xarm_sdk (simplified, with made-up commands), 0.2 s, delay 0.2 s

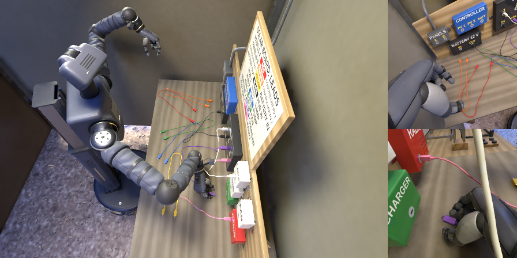R 492 -471 14, 53 -40 -75, -61 -79 -1, 15, tips 15 25 124, 15 67 125, 6 43 74, -10 41 66, -22 39 59. L 385 291 362, -6 -25 -97, -97 26 -1, 24, tips 16 -20 125, 15 -74 126, 6 -43 74, -10 -40 66, -22 -39 59. Base. Camera 246 -743 1116, 22 52 -83, 95 -32 5
right.set_servo_cartesian([492.1, -471.1, 14.3, -179.4, -41.2, -38.0])
right.set_gripper_position(132)
right.move_thumb(15.0, 25.3, 124.4)
right.move_index(15.3, 67.1, 125.2)
right.move_middle(5.9, 43.2, 74.2)
right.move_ring(-9.9, 40.7, 65.9)
right.move_little(-21.6, 39.2, 59.2)
left.set_servo_cartesian([385.0, 290.7, 361.6, -179.7, -14.9, -105.0])
left.set_gripper_position(212)
left.move_thumb(15.7, -19.8, 124.8)
left.move_index(15.3, -74.2, 125.6)
left.move_middle(6.5, -43.2, 73.9)
left.move_ring(-9.8, -40.4, 65.8)
left.move_little(-21.5, -39.1, 59.5)
base.move(0.0, 0.0, 0.0)

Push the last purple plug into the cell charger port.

right.set_servo_cartesian([492.1, -472.5, 13.0, -179.4, -41.2, -41.6])
right.set_gripper_position(128)
right.move_thumb(14.6, 25.1, 124.8)
right.move_index(15.0, 66.9, 125.3)
right.move_middle(5.7, 43.4, 74.5)
right.move_ring(-9.9, 40.5, 65.7)
right.move_little(-21.3, 39.4, 59.0)
left.set_servo_cartesian([385.0, 290.4, 361.0, -179.7, -14.9, -105.0])
left.set_gripper_position(215)
left.move_thumb(15.6, -19.9, 124.8)
left.move_index(15.3, -74.1, 125.6)
left.move_middle(6.5, -43.3, 74.0)
left.move_ring(-9.9, -40.3, 65.6)
left.move_little(-21.3, -39.1, 59.5)
